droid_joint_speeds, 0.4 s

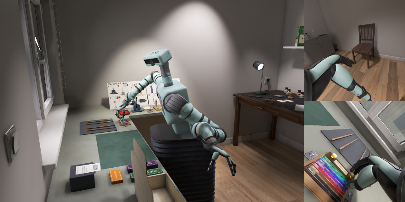R joints -35 105 16 113 88 -23 21, 422 -443 43, -2 -1 -100, 97 24 -2, 22, tips 13 22 104, 20 57 105, 5 57 105. L joints -40 7 77 138 55 -118 147, -48 628 116, 23 52 -82, 91 -42 -2, 81, tips 13 10 103, 18 -89 104, 3 -90 105. Torso joints 170. Base. Camera 316 1463 649, -9 -97 -24, -100 9 -2

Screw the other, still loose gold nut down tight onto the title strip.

[1.16, -0.57, -0.64, -0.42, 1.67, -1.16, -2.26, 0.73, 0.000, 0.000, 0.000, 0.001, -0.003, 0.002, 0.003, -0.003, 0.000, 0.00, 0.00, 0.00, 0.00, 0.01, -0.01, 0.00, 0.00, 0.000, 0.000, 0.000, 0.000, 0.000, 0.000, 0.000, 0.000, 0.000, -0.002, 0.000, 0.000, 0.000]
